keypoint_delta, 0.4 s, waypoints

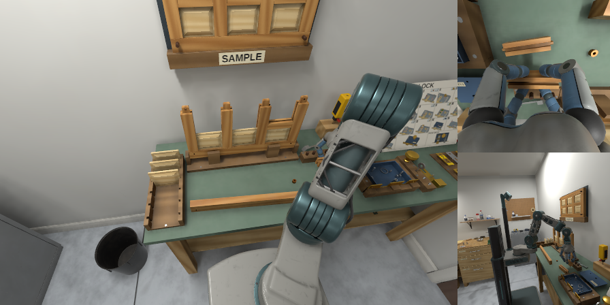R 410 631 516, 0 100 0, -80 0 60, 33, tips 0 -25 156, 28 0 157, 0 27 157, -26 0 156. Base. Head -9 49. Camera 655, 0 75 66, 100 0 0

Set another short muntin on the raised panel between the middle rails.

R493460503488500509513500491t500511496i479500490m500479489r519500491 B500500500
